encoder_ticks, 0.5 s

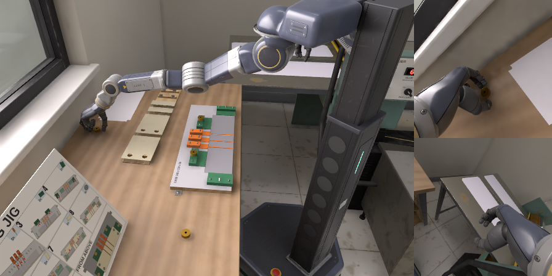R joints 105 42 -82 136 35 -96 28, 342 -340 995, -1 0 -100, 94 -34 -1, 37, tips 15 21 125, 24 73 126, 6 72 125, -10 41 66, -21 39 59. L joints 26 63 48 21 -46 -41 6, 629 586 836, 0 0 -100, -70 -71 0, 39, tips 15 -20 124, 24 -74 126, 6 -73 126, -10 -40 66, -21 -39 59. Torso joints 618. Base. Camera -470 918 1578, 62 -51 -60, -64 -77 1
3242,2525,1115,3601,2448,960,2369,37,15,21,125,24,73,126,6,72,125,-10,41,66,-21,39,59,2339,2766,2590,2289,1524,1580,2114,39,15,-20,124,24,-74,126,6,-73,126,-10,-40,66,-21,-39,59,618,0,0,2048

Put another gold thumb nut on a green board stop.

3242,2525,1115,3601,2448,960,2369,37,15,20,125,23,72,126,6,72,125,-10,41,66,-21,39,59,2339,2766,2590,2289,1524,1580,2114,20,15,-29,125,24,-63,126,6,-62,126,-10,-40,65,-21,-39,59,618,0,0,2048
